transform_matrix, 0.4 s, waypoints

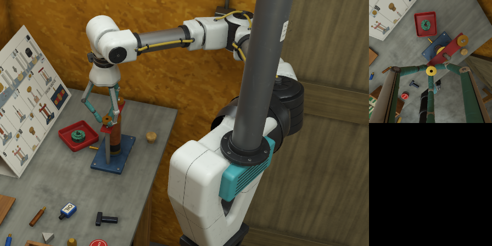R 532 -183 1016, 0 0 -100, -71 -71 0, 23, tips 0 -16 199, 17 10 199, -16 10 199. Base. Camera -365 636 2078, 45 -60 -66, -76 -65 8
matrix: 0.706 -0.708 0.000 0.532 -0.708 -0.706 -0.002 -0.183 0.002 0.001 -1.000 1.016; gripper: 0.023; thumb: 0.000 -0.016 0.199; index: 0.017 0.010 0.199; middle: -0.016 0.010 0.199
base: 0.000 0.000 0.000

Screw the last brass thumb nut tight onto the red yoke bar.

matrix: 0.706 -0.708 0.003 0.532 -0.708 -0.706 -0.003 -0.183 0.004 0.000 -1.000 1.007; gripper: 0.009; thumb: 0.000 0.002 0.192; index: -0.008 -0.003 0.189; middle: 0.008 -0.004 0.189
